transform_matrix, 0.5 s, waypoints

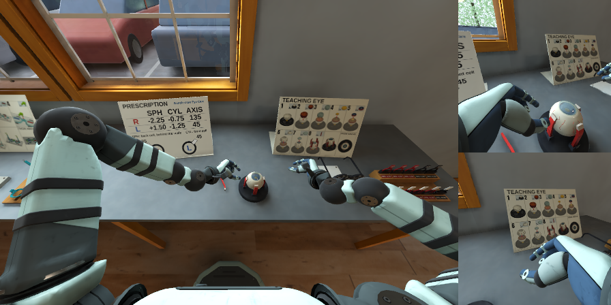R 493 -259 151, 51 53 -68, 71 -70 -1, 12, tips 13 22 105, 13 57 106, 5 36 62, -8 34 55. L 476 -38 125, -2 -76 -65, -100 4 -1, 16, tips 13 -20 104, 13 -59 105, 5 -37 62, -8 -34 55. Base. Head 0 49. Camera 132 -2 648, 66 0 -75, 0 -100 0
right matrix: 0.480 0.713 0.511 0.493 0.480 -0.701 0.527 -0.259 0.734 -0.008 -0.679 0.151; gripper: 0.012; thumb: 0.013 0.022 0.105; index: 0.013 0.057 0.106; middle: 0.005 0.036 0.062; ring: -0.008 0.034 0.055
left matrix: -0.035 -0.999 -0.020 0.476 -0.652 0.038 -0.757 -0.038 0.758 -0.013 -0.653 0.125; gripper: 0.016; thumb: 0.013 -0.020 0.104; index: 0.013 -0.059 0.105; middle: 0.005 -0.037 0.062; ring: -0.008 -0.034 0.055
base: 0.000 0.000 0.000
head: -0.001 0.850

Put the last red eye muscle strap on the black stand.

right matrix: 0.481 0.712 0.511 0.494 0.480 -0.702 0.526 -0.259 0.733 -0.008 -0.680 0.151; index: 0.012 0.057 0.106; middle: 0.005 0.037 0.063
left matrix: -0.252 -0.935 -0.250 0.501 -0.623 0.355 -0.697 -0.005 0.740 -0.020 -0.672 0.102; gripper: 0.009; thumb: 0.012 -0.022 0.104; index: 0.013 -0.056 0.105
